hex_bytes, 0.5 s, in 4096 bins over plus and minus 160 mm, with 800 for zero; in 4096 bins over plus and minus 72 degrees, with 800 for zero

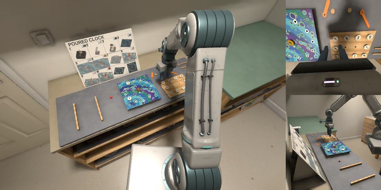R 137 593 583, 0 100 -1, 89 0 45, 34. Base. Camera 696, 0 80 59, 100 0 0

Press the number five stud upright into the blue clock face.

867CDA903808800828B01800800800
